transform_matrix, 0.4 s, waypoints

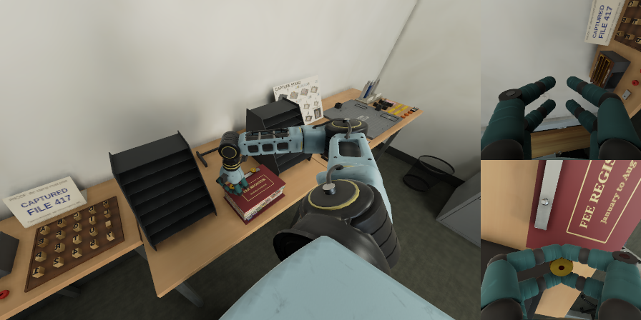R 396 -349 104, 0 1 -100, -100 -10 0, 0, tips 19 -5 108, 19 7 108, -19 6 108, -19 -6 108. L 550 301 333, 98 0 -17, -17 0 -98, 13, tips 19 15 131, 19 -15 131, -19 -15 131, -19 15 131. Base. Head -49 43. Camera 107 -63 646, 48 -55 -68, -75 -66 0
right matrix: 0.095 -0.995 -0.003 0.396 -0.995 -0.095 0.006 -0.349 -0.006 0.002 -1.000 0.104; gripper: 0.000; thumb: 0.019 -0.005 0.108; index: 0.019 0.007 0.108; middle: -0.019 0.006 0.108; ring: -0.019 -0.006 0.108
left matrix: 0.002 -0.173 0.985 0.550 -1.000 -0.003 0.002 0.301 0.003 -0.985 -0.173 0.333; gripper: 0.013; thumb: 0.019 0.015 0.131; index: 0.019 -0.015 0.131; middle: -0.019 -0.015 0.131; ring: -0.019 0.015 0.131
base: 0.000 0.000 0.000
head: -0.853 0.753

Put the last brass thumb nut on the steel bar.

right matrix: 0.344 -0.939 0.000 0.411 -0.939 -0.344 0.000 -0.381 0.000 0.000 -1.000 0.103; thumb: 0.019 -0.001 0.106; index: 0.019 0.001 0.104; middle: -0.019 0.001 0.104; ring: -0.019 -0.001 0.104
left matrix: 0.003 -0.172 0.985 0.550 -1.000 -0.003 0.003 0.301 0.002 -0.985 -0.172 0.333; thumb: 0.019 0.014 0.131; index: 0.019 -0.014 0.130; ring: -0.019 0.014 0.131
